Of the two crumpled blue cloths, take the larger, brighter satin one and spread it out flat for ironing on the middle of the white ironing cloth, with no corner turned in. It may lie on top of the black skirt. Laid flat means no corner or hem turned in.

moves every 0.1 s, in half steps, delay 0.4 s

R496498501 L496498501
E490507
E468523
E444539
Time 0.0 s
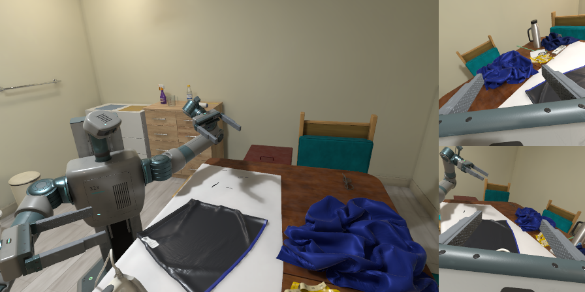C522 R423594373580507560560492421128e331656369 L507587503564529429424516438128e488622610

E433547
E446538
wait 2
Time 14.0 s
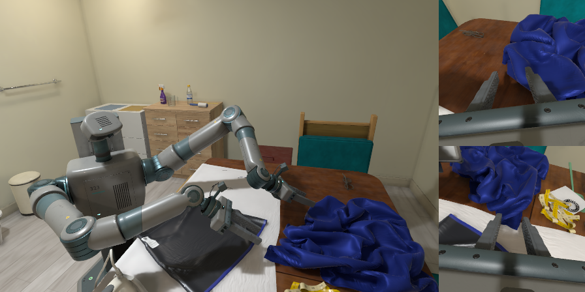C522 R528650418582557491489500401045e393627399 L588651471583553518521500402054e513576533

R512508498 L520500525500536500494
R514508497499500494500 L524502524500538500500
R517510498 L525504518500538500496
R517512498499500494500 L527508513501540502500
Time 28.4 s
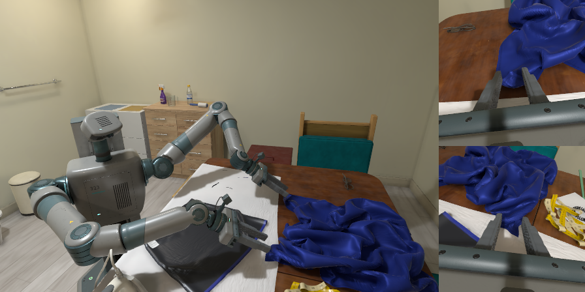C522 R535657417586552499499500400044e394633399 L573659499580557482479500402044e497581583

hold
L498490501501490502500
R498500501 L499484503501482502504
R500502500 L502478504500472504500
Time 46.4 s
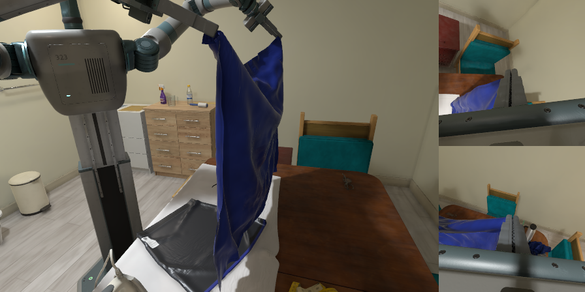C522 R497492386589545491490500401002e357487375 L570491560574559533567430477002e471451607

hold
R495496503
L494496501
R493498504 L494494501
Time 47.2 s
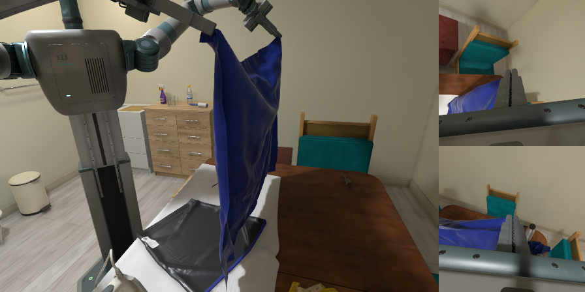C522 R497492385589545491490500401002e357487375 L570491560574559533567429477002e470451607

hold
hold
hold
hold
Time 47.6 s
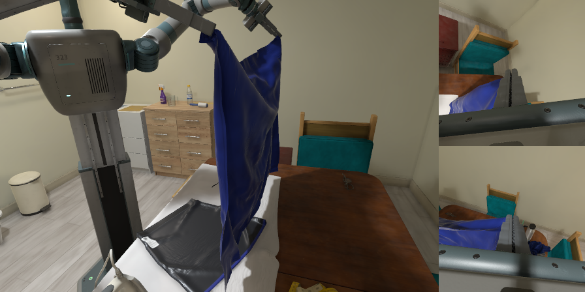C522 R497492386589545491490500401002e357487375 L570491560574559533567429477002e470451607

hold
hold
hold
hold
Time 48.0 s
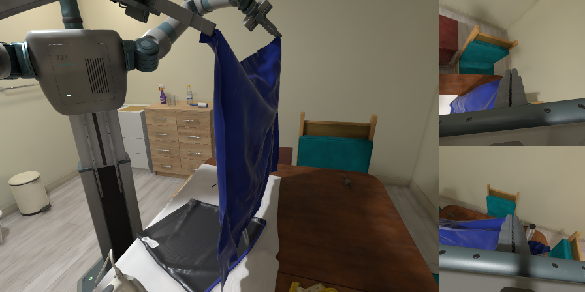C522 R497492386589545491490500401002e357487375 L570491560574559533567429477002e470451607

hold
hold
hold
hold
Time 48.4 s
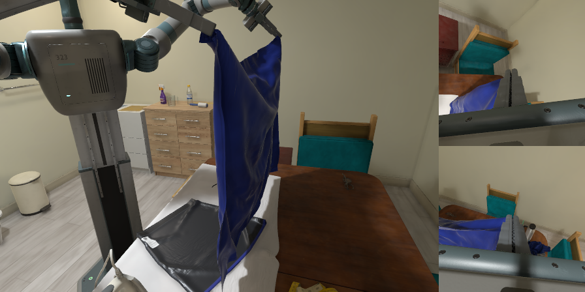C522 R497492386589545491490500401002e357487375 L570491560574559533567429477002e470451607

R537496485499504489500 L537494492496502497500
R581494469497506477500 L582490479494506497500
R636494449495510464500e599550542 L633486466490508494500
R669494438493512456500 L667486457489510492500
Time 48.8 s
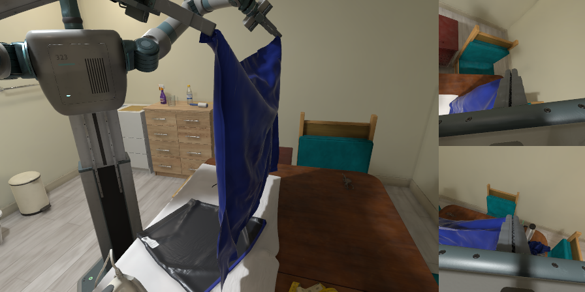C522 R497492386589545491490500401002e357487375 L570491560574559533567429477002e470451607

R674494435493514456500 L673484456491510491500
R661492440491514457500 L664484459491512491500
R631494449492514463500 L634480467493510490500
R600496458492512468500 L604480474493510490500
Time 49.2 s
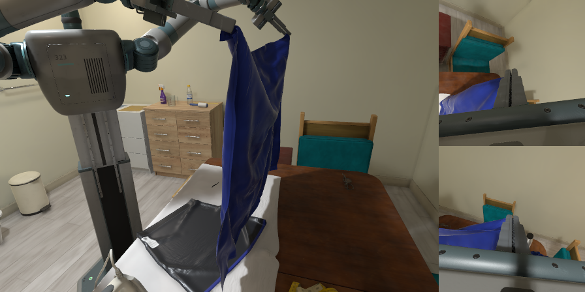C522 R518491377595528486485500401002e369493380 L591489554576559527565427478002e481454602

R560508473497510481500 L564492484497508495500
R521522489500510496500 L524512494504504498500
R486540503502508508500 L487536505507500501500
R457556513505504513500 L456554512509494504500
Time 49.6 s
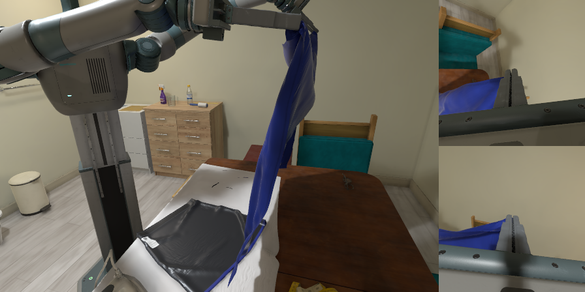C522 R539491370597511480480500402002e389500394 L612487549579558521562424478002e495460592

R436570520503496514500 L435568518508490507500
R419582527503492514500e427552439 L419578527507488510500
R410590532503486514500 L409584530508486511500
R406592536501484515500 L404590533507486512500
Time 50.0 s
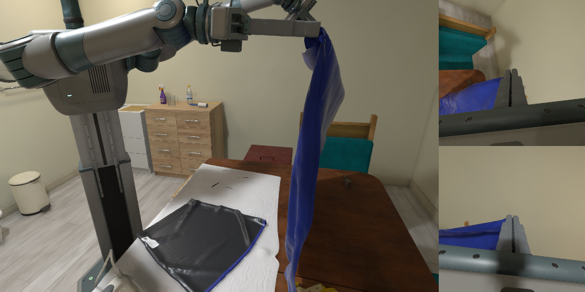C522 R541496369596512476475500403002e392505397 L614492549579557521561425476002e497462592

R402596538502480517500 L400592537507486510500
R401598539502480517500 L399594535506486508500
R404602537502482517500e415532455 L402598536505488504500
R412606535503486514500e425538465 L408602531502490504500
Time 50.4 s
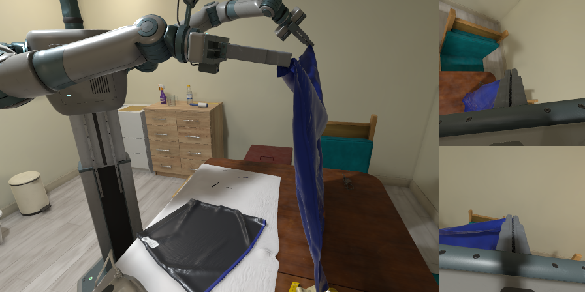C522 R528510373596519481480500402002e379514386 L601505553574560529566429477002e492460596

R423612529504492512500 L420610529502492499500
R434618526503496510500 L431618523502494495500
R443624521502500508500 L441624520502496490500e515538508
R449628520502500508500 L446630517501498486500e526546502
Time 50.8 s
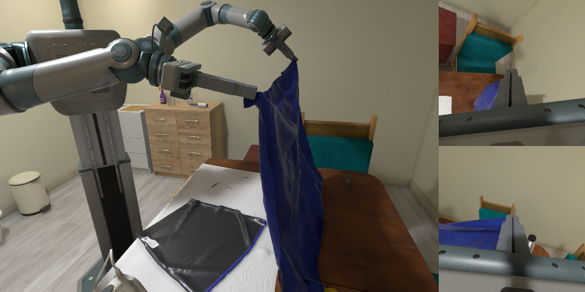C522 R512528378595528490490500400002e364521379 L584523559571561536570431480002e487459600

R453632518501502506500 L450632517502500483500e537554494
R453632518501502506500 L452634516504500482500e549556485
R452634516499504507500 L449634515504502482500e558564474
R452634516499504507500 L448634516504502482500e565570465
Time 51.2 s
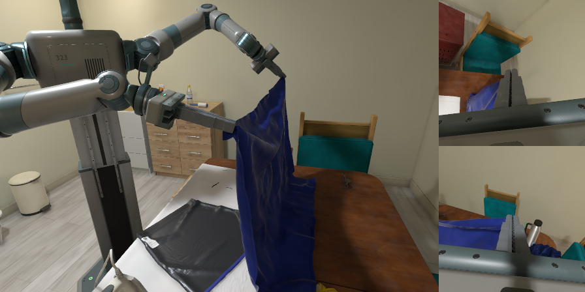C522 R504546381594532491491501400002e356534378 L576541562573557538567428480002e488464602

R449632518500504509500 L444632518503500485500e566572463
R444628518500504509500 L439628521502500490500
R435624523502504512500e454568524 L429626524
R426620528501502515500e450558522 L417624528500500504500
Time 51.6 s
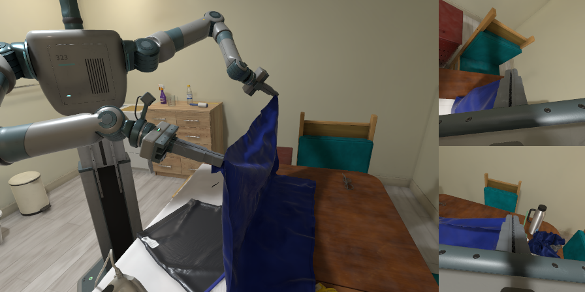C522 R497568384593536490489500401002e350548381 L569563564578549539559422478002e496473599

R415618531503502519500e446544513 L402624534498498513500
R405618534503500523500e445532507 L389624538496496522500
R395620537504498529500e444520500 L376624543494494532500
R388616541506498533500e444510496 L366624546494494540500
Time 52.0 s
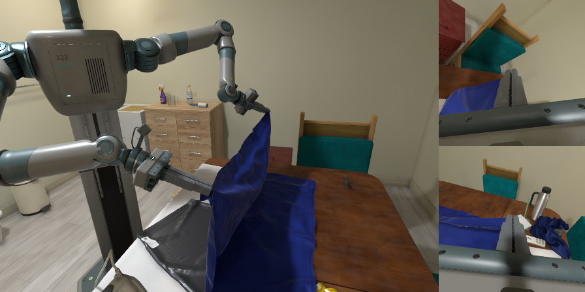C522 R488588387590542488487500401002e342560385 L559584568581545539556420477002e506485592

R380616543505496536500e444502493 L358622548493494542500
R376614543505494536500e443500491 L353620551492494545500
R374610544504492534500e444500493 L351616552491492543500
R374606544503492532500e444502496 L351610552492492540500
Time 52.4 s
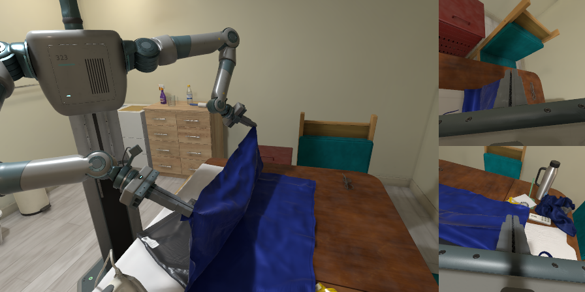C522 R470610394582556490487500401002e332565386 L538607575571559539569430481002e511493586

R378600544503492528500e440508502 L357604551494494535500
R382596542502492521500e437512509 L364596547496496527500
R387590539500490513500e430516512 L370590546496496518500e518622445
R391586537499486507500 L377586545495498507500e505642450
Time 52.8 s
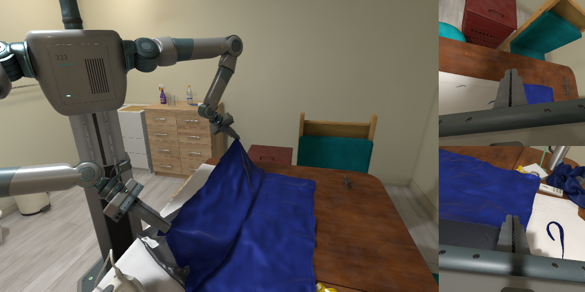C522 R452626400572569493490500400002e322566386 L517624582556574538582445486002e515501581

R391582537498482501500 L377584545489496501500e487658457
R390580540499478498500 L375586546485498497500
R388578541502474495500e402516529 L379580541481496494500
R388576541502470492500e403518535 L385576538478498493500
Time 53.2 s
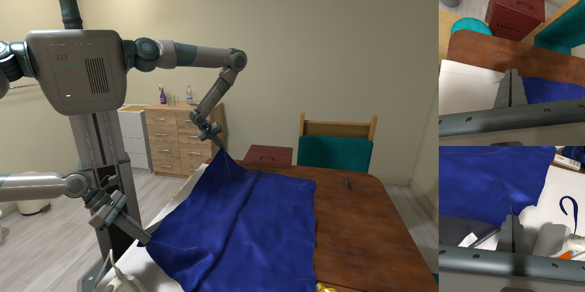C522 R432643406565576498497500400002e310569387 L495641590547581536588454489002e519519572

R395570537502470490500e411512533 L392570535477496492500e425638508
R403564535502470490500e436494516 L400562533477498490500e417616528
R417554531503474492500e462480497 L413554528479498491500
R431544523501478493500e483474484 L427544525483498493500
